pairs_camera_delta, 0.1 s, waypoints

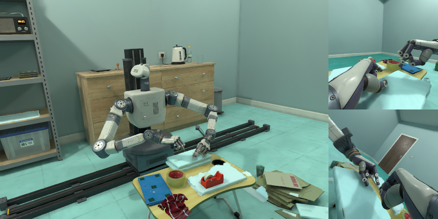R 111 251 1339, 62 78 5, 74 -56 -37, 0, tips 26 48 83, 17 51 126, 6 44 76, -10 40 72, -24 39 68. L 187 284 1367, -67 71 -23, -10 23 97, 12, tips 13 -42 123, 12 -93 127, 6 -45 62, -10 -43 56, -22 -42 51. Base. Camera 978, -5 -96 -27

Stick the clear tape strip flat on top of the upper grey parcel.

R: position x=+5 y=+2 z=+0 grip=+1 thumb thumb_x=-5 thumb_y=-4 thumb_z=-2 index index_x=+0 index_y=-3 index_z=-1 middle middle_x=+0 middle_y=-1 middle_z=-2 ring ring_x=+0 ring_y=+0 ring_z=-6 little little_x=+1 little_y=+0 little_z=-8 | L: grip=-1 thumb thumb_x=+0 thumb_y=-1 thumb_z=+0 index index_x=+0 index_y=-2 index_z=+0 ring ring_x=+0 ring_y=+0 ring_z=+0 little little_x=+0 little_y=+0 little_z=+0 | base forward=+0 left=+0 turn_left=+0.0
